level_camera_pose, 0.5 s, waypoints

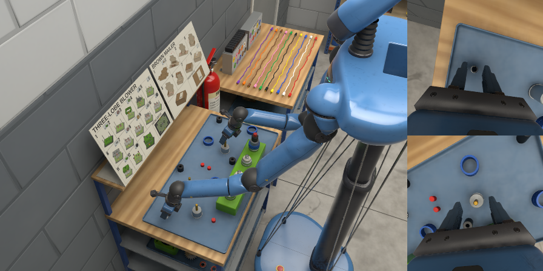R 95 1449 1400, -27 94 21, 62 0 78, 62. L -198 1512 988, -32 94 12, 35 0 94, 36. Base. Camera 1557, -1 71 70, 100 2 0
R524862600473594521562500578062 L450878497468594512535500594036 B500500500

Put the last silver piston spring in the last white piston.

L450884497468594512535500594036
